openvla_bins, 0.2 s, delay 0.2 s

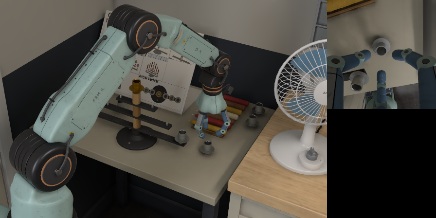R 146 69 1627, -1 83 56, 27 54 -80, 43, tips 0 -29 146, 26 15 146, -25 14 146. Base. Camera 1039, 2 -83 -55

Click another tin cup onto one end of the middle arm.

128 142 137 128 128 128 77 128 128 128 128 128 128 128 128 128 128 128 128
